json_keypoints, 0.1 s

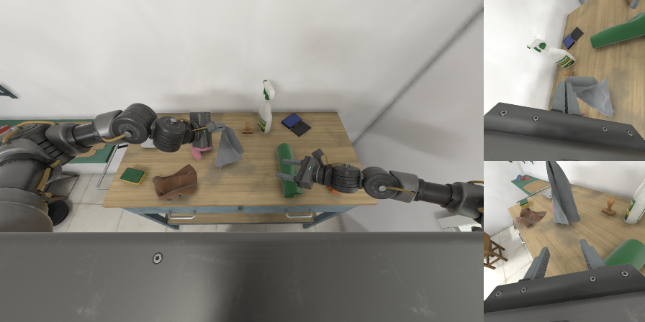R 419 -160 1020, 43 77 -47, 87 -49 0, 60. L 532 76 1130, 63 -56 -54, -65 0 -76, 2. Base. Head 0 59. Camera 118 0 1573, 52 0 -86, 0 -100 0
{"right": {"points": [366.6, -252.2, 1076.9, 384.0, -140.5, 1020.3, 453.3, -179.8, 1020.2]}, "left": {"points": [456.5, 143.0, 1194.0, 525.3, 75.9, 1121.3, 539.3, 75.9, 1137.8]}, "base": [0.0, 0.0, 0.000], "head": [-0.002, 1.028]}

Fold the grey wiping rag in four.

{"right": {"points": [366.7, -252.3, 1077.0, 384.1, -140.6, 1020.4, 453.4, -179.8, 1020.3]}, "left": {"points": [473.9, 139.2, 1232.3, 542.0, 69.7, 1161.4, 554.9, 69.7, 1176.6]}}
